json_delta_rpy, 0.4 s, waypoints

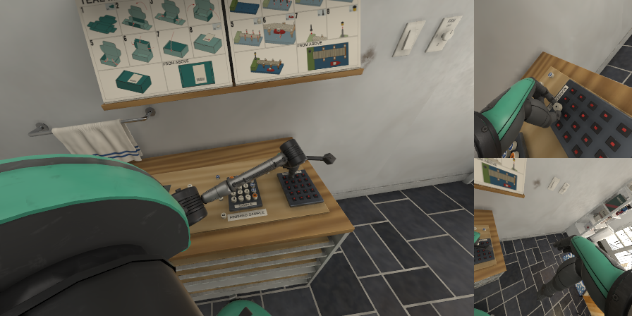R 481 -72 1281, 0 0 -100, 100 0 0, 96, tips 15 -12 123, 21 106 124, 4 106 125, -13 107 122, -28 104 102. L 572 243 795, 1 1 -100, -87 -49 -2, 5, tips 15 -32 125, 16 -59 126, 7 -45 63, -10 -43 56, -22 -41 51. Base. Head 43 34. Camera 129 60 1284, 51 56 -65, 67 -73 -10

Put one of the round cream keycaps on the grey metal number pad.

{"right": {"position": {"x": 0.4, "y": 0.0, "z": -0.5}}, "left": {"position": {"x": 0.7, "y": 0.2, "z": -0.5}, "rotation": {"roll": 0.0, "pitch": 0.4, "yaw": -15.9}, "grip": 0.00, "thumb": {"thumb_x": 1.3, "thumb_y": -9.6, "thumb_z": -3.0}, "index": {"index_x": 1.6, "index_y": 11.5, "index_z": -3.6}, "middle": {"middle_x": -0.1, "middle_y": 0.0, "middle_z": 0.5}, "ring": {"ring_x": -0.1, "ring_y": -0.2, "ring_z": -0.5}, "little": {"little_x": 0.0, "little_y": -1.0, "little_z": -1.0}}}
